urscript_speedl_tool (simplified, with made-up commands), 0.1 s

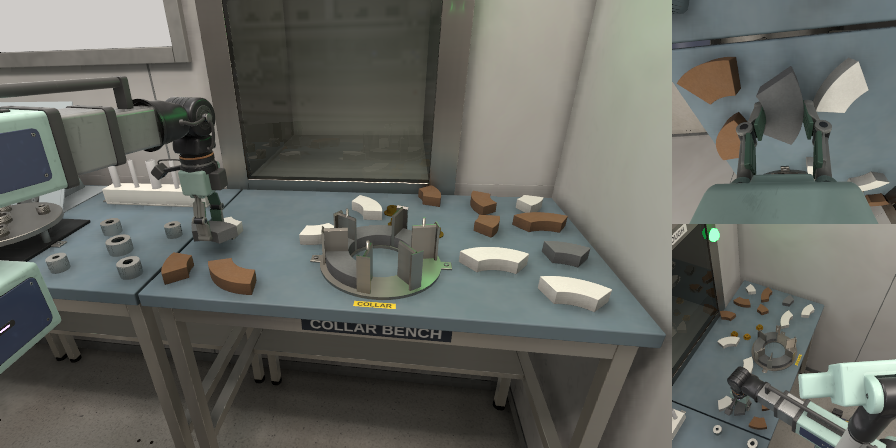R -273 361 724, 0 100 0, 21 0 98, 45. Base. Camera 1174, -2 45 89, 100 4 0

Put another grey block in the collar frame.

speedl(in_tool([-0.244, 0.013, -0.150, 0.00, 0.00, 1.03]), a=5)
rq_move(166)
set_base([0.000, 0.000, 0.00])
